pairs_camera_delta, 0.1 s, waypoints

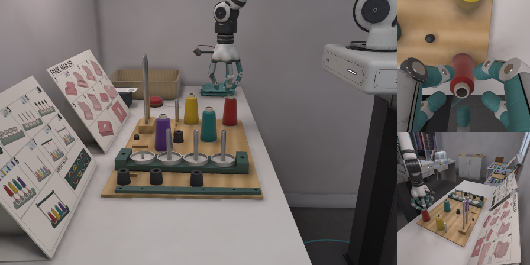R 92 -173 1352, -1 94 35, 82 -20 54, 46, tips 0 -31 147, 31 -10 146, 19 25 147, -19 25 147, -30 -10 147. Base. Camera 471, 1 -94 -35

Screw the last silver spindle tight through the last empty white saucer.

position x=-58 y=-10 z=+6 rotation rx=+0.2 ry=-29.4 rz=-10.8 grip=-16 thumb thumb_x=+0 thumb_y=+8 thumb_z=+0 index index_x=-10 index_y=+4 index_z=+0 middle middle_x=-6 middle_y=-7 middle_z=+0 ring ring_x=+6 ring_y=-7 ring_z=+0 little little_x=+9 little_y=+3 little_z=+0 | base forward=+0 left=+0 turn_left=+0.0
